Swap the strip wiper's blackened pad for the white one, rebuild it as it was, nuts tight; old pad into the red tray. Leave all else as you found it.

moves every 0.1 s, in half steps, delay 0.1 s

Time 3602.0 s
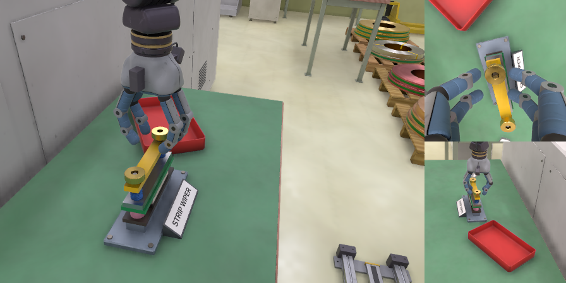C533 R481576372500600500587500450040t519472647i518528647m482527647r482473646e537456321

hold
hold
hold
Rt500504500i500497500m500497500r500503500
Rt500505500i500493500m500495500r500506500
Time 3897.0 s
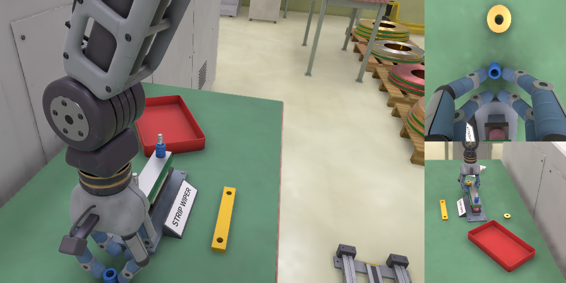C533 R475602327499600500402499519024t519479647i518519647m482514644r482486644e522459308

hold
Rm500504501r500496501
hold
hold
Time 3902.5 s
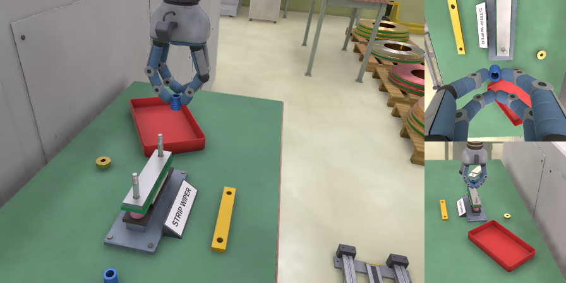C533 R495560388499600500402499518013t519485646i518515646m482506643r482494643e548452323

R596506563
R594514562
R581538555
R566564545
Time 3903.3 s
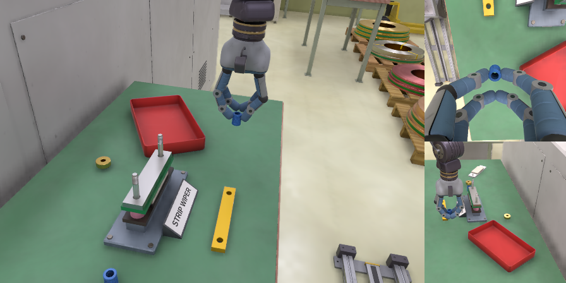C533 R520583404500600500402500518013t519485646i518515646m482506643r482494643e552459339

R498594500
R500580500
R500554500
R500534500
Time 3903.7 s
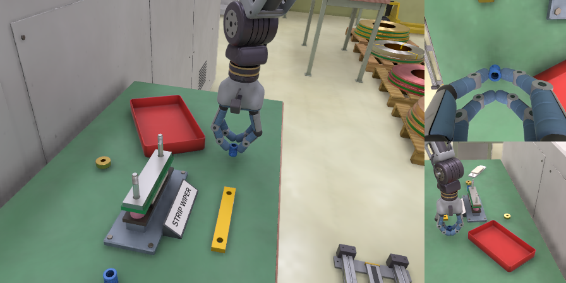C533 R520600404500600500402500518013t519485646i518515646m482506643r482494643e548466347

R500514500
hold
R500500500
hold
R500500500500502500500t500508497i500488496m500495498r500505498
Rt500503499i500496499m500498499r500502499
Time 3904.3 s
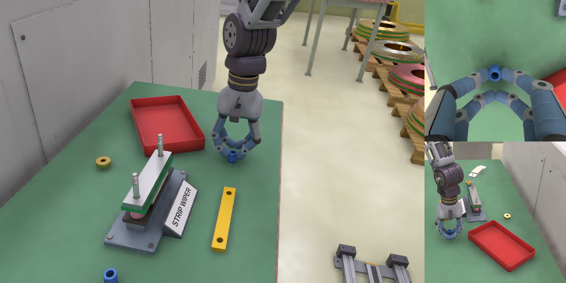C533 R520602404500600500402500518013t519485646i518515646m482506643r482494643e547467348

Rt500499500i500501500m500501500r500499500
hold
Rt500499500m500501500r500499500
Rt500499500i500501500m500501500r500499500
Rt500497500i500503500m500503500r500497500
Rt500493500i500507500m500510502r500490502
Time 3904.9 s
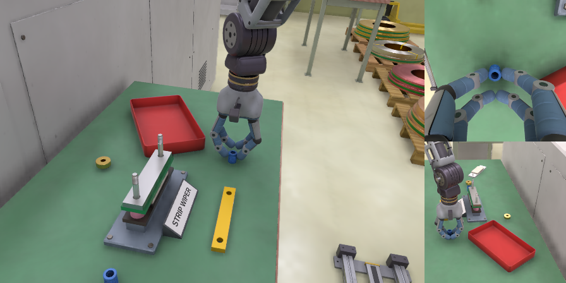C533 R520602404500600500402500519019t519482646i518517646m482508643r482492643e547467348

Rt500494500m500512502r500488502
Ri500504500m500511502r500489502
Rt500499500m500508502r500492502
hold
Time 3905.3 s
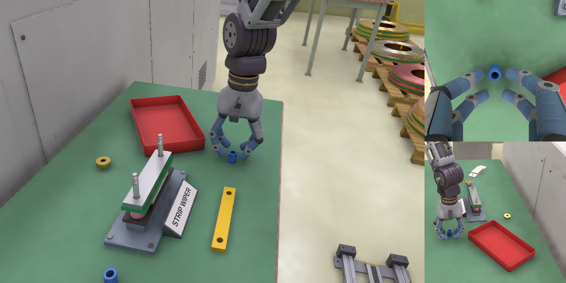C533 R520602404500600500402500519030t519477646i518523646m482520646r482480646e547467348

Rr500497501
hold
Rm500501500
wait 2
R500480500t500497500i500504500m500504500r500496500
R500456500t500494500i500507500m500507500r500493500
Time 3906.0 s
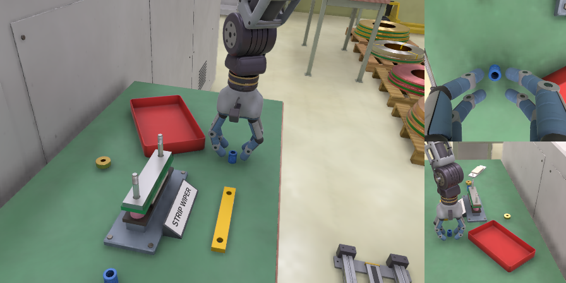C533 R520601404500600500402500519031t519476647i518524647m482524647r482477647e548467347

R500422500t500494500
R500400500
R500382498
R498382496
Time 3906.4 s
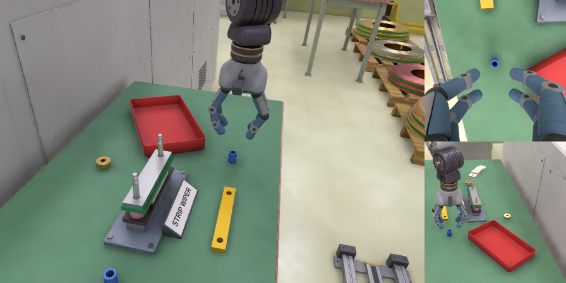C533 R520582404500600500402500519043t519470647i518530647m482530647r482470647e552459338

R493384489500498500500
R482390480
R461410456
R440436436
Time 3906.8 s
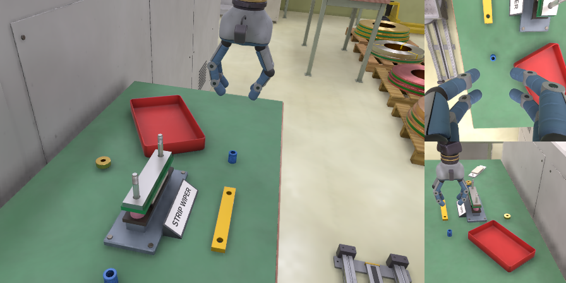C533 R516560400500600501402499518044t519470647i518530647m482530647r482470647e556452326

R426466420
R422486416
R419498413
R419500413
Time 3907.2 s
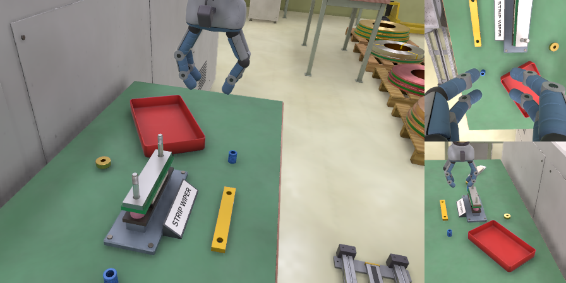C533 R503555385500600501402500518044t519470647i518530647m482530647r482470647e554449318

R417500413
R420506415
R431526425
R447554442498500500500
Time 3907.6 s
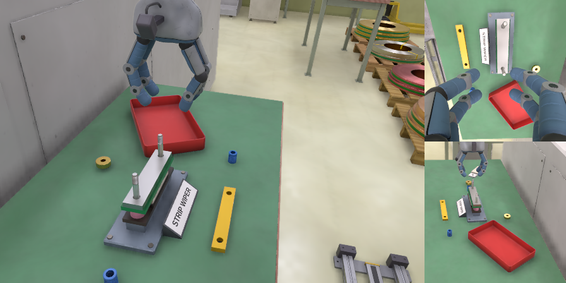C533 R485557366500600501402500518044t519470647i518530647m482530647r482470647e547448311

R468584467
R487602489
R498608500
R502602502
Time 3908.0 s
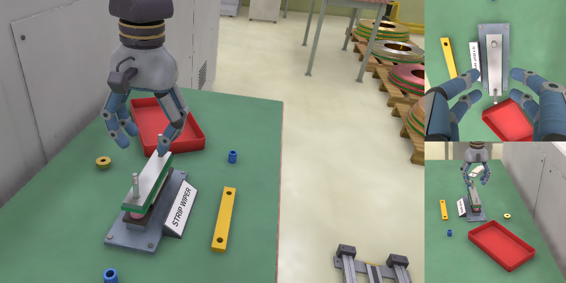C533 R481576362500600500402500518044t519470647i518530647m482530647r482470647e538453316

R500580502
R500554502
R500526500
hold
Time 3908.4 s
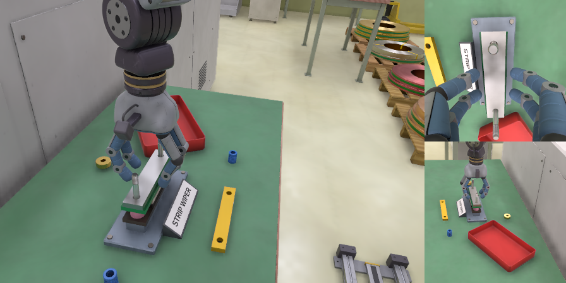C533 R481588362500600500402500518044t519470647i518530647m482530647r482470647e533457320

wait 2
Rt500503500i500497500m500497500r500504500
Rt500507500i500493500m500493500r500507500
Rt500510500i500490500m500490500r500510500
Rt500505500i500495500m500495500r500504500
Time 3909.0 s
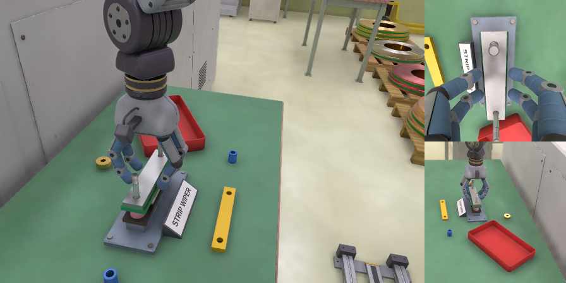C533 R481588362500600500402500518032t519476647i518525647m482525647r482476647e533458320

Rt500504499i500493498m500493498r500507498
Rt500507497i500489496m500489496r500512496
Rt500511496i500484494m500484494r500517494
Rm500485495
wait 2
R500496500
R500494500
R500490502
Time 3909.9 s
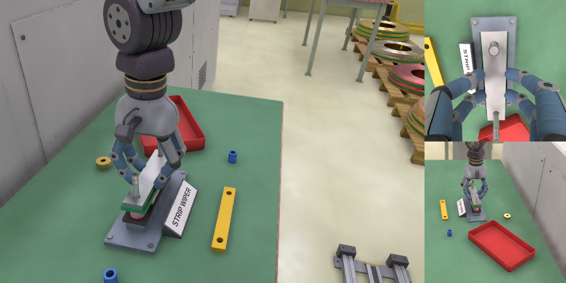C533 R481588362500600500402500518027t519479646i518522646m482522646r482479646e533458320

R500486502
hold
hold
hold
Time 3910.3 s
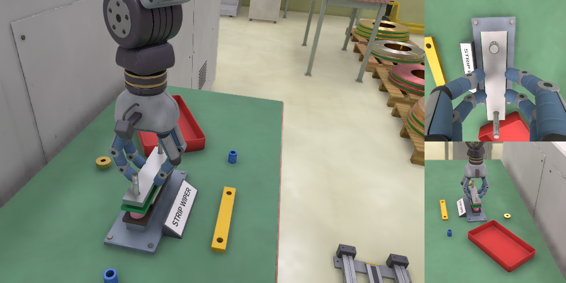C533 R481587362500600500402500518027t519479646i518522646m482522646r482479646e533457320

R500480500t500513496i500481494m500482494r500519493
R500460500t500521491i500470487m500470487r500531486
R502436498t500525488i500465482m500465482r500536481
R502426498i500465482
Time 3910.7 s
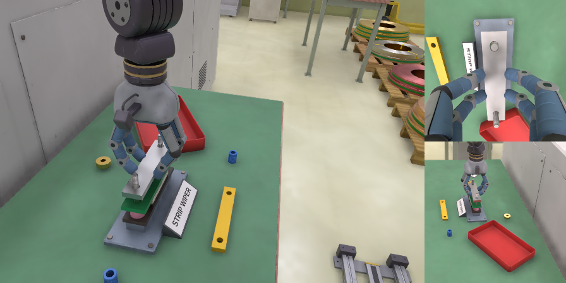C533 R481580362500600500402500518026t519479646i518521646m482521646r482479646e537455317

R502418498
R501422494
R509432471
R519448441
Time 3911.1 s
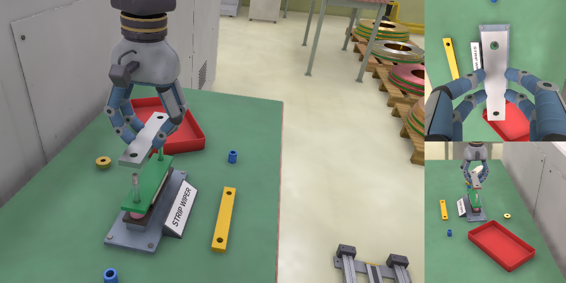C533 R481566361500600501402500518025t519480645i518521646m482521646r482480646e542451313

R528470414
R533488402
R534498395
R534500395
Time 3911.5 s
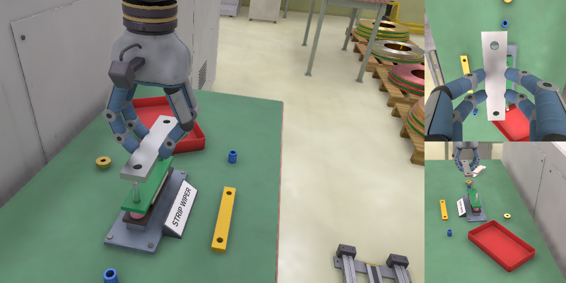C533 R488561341500600501402500518025t519480645i518521646m482521646r482480646e554444299

R532510396
R533524402
R527550418
R519574441
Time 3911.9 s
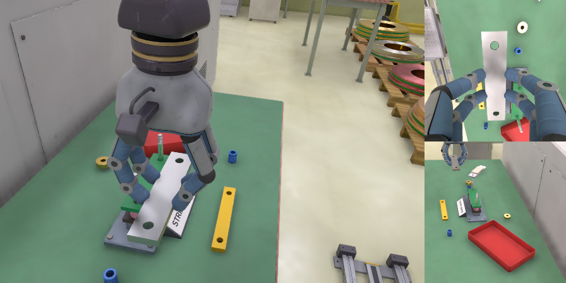C533 R494567321499600501402499518025t519480645i518521646m482521646r482480646e560442292

R510592467
R504598485
R500602498
R500600500500502500500
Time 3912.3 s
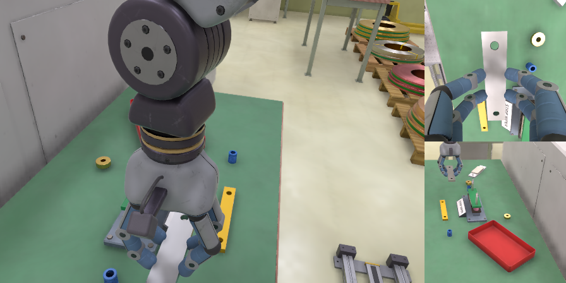C533 R496584317500600501402500518025t519480645i518521646m482521646r482480646e551445295

R500590502
R500574502
R500550502
R500528500
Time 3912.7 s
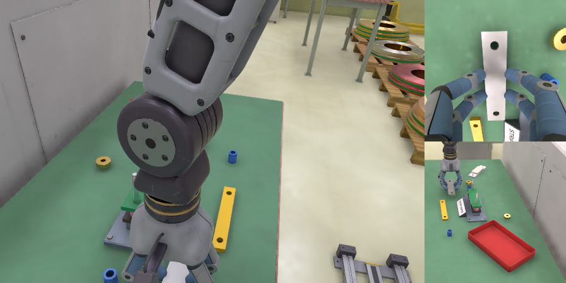C533 R496603317500600500402500518025t519480645i518521646m482521646r482480646e531453303

R500510500
R500502500
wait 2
R500502500t500512495i500481493m500481493r500519493
Rt500499500i500499500m500499500r500501500
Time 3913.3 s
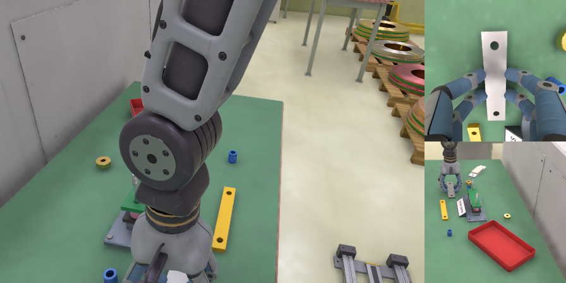C533 R496604317500600500402500518025t519480645i518521646m482521646r482480645e530454303

Ri500501500m500501500r500499500
hold
Rt500500499i500501500
Rt500499500m500501500r500499500
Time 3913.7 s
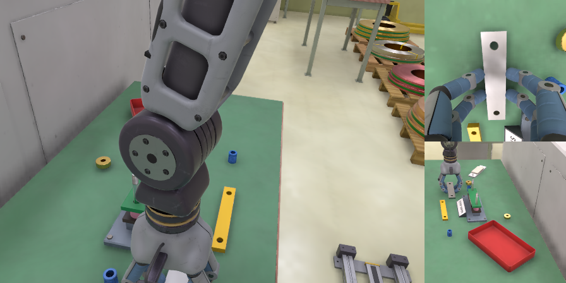C533 R496604317500600501402499518030t519477645i518523646m482523646r482478646e530454303

Rt500495500i500505500m500504500r500495500
Rt500493501i500508501m500507501r500491501
Rt500492501i500509501m500508501r500490501
Rt500492501i500508501m500508501r500491501
Rr500492501
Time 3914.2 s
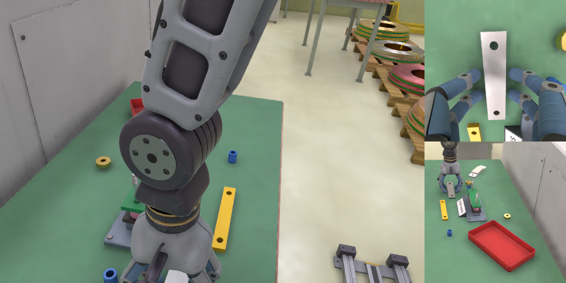C533 R496604317500600501402499518044t519470646i518530646m482529646r482471646e530454303

Ri500504500m500505500
Rt500501500i500499500m500498500r500500501
Rt500509498i500487497m500487497r500512498
Rt500518496i500474493m500474493r500524494
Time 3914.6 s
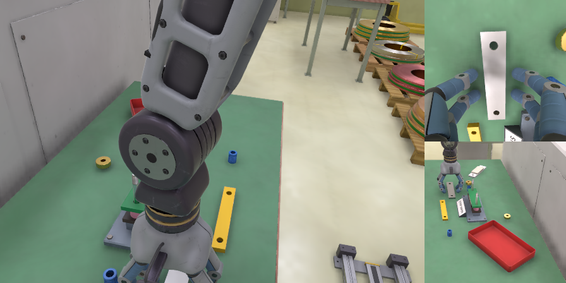C533 R496604317500600501402500519048t519468646i518532646m482532646r482469646e530454303

Rt500524492i500466487m500466487r500534487
Rt500495502i500508502m500508502r500493502
Rt500491502i500513503m500512503r500490502
Rt500490503i500515504m500514503r500489503
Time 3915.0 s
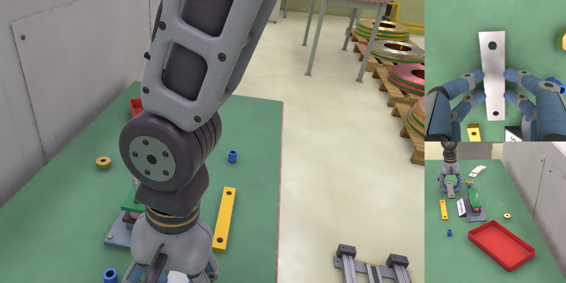C533 R496604317500600500402500518030t519476645i518522645m482522645r482477645e530454303

Rt500492502i500508502m500508502r500490502
R500500500t500494501i500505501m500506501r500492502
R500484500t500493500i500506500m500506500r500490501
R500462498t500495500
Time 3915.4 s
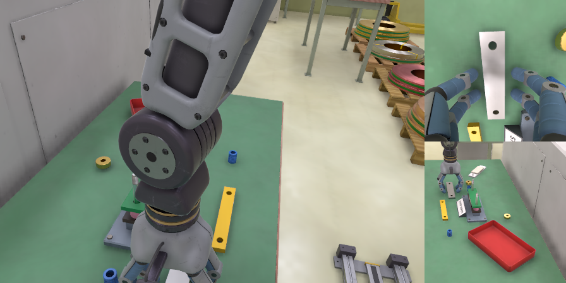C533 R496603317500600500402500518052t519465647i518533647m482534647r482466648e531453303

R502426498t500500499i500501499m500500499r500498499
R500402498t500503499i500498499r500503499
R502384500m500497500r500505500
R500384500t500502500m500498500r500504500
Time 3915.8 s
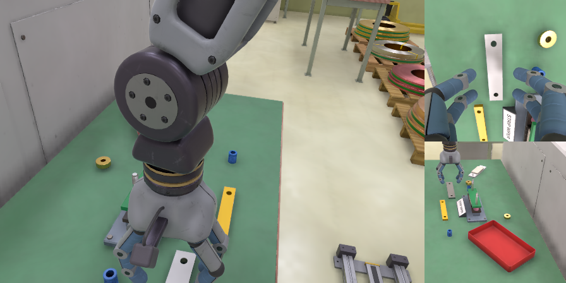C533 R496585317499600501402499519052t519466646i518534646m482534646r482465647e548445296

R500382502
R497386508
R490396531498498500500
R481412559
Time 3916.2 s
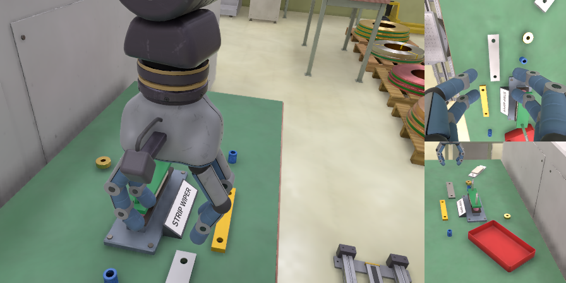C533 R495562319499600501402499518051t519467646i518534646m482533647r482467647e564441290

R472442586
R468470602
R463492611
R465498611
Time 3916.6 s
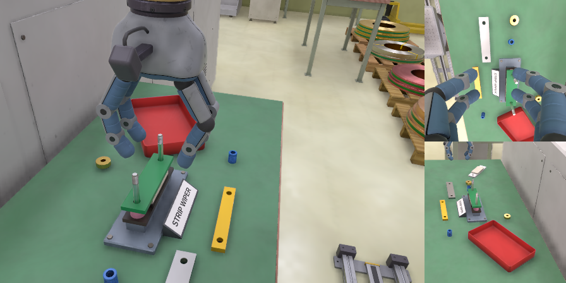C533 R489553339499600500402499518051t519467646i518534646m482533647r482467647e558443296

R464508609
R466520605
R473552580
R484582550
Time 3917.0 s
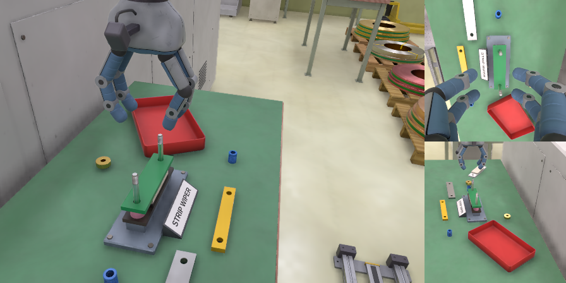C533 R482558359500600499402500518051t519467646i518534646m482533647r482467647e547448309

R491602523
R497608508
R498608502502500500500
R500600500
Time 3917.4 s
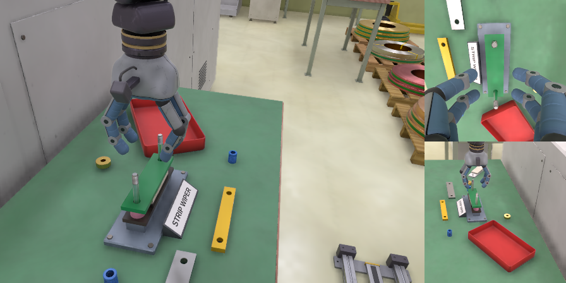C533 R481579362500600500402500518051t519467646i518534646m482533647r482467647e537455317

R500578500
R500552500
R500526500
hold
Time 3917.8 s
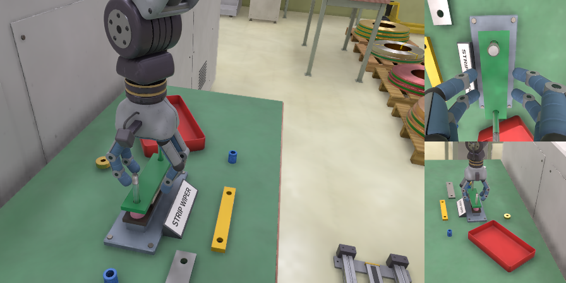C533 R481591362500600500402500518051t519467646i518534646m482533647r482467647e532459321

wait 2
Rt500502500i500499501m500498500r500502500
Rt500505500i500495501m500495500r500506500
Rt500508500i500492500m500492500r500509500
Rt500510500i500489500m500489500r500511500
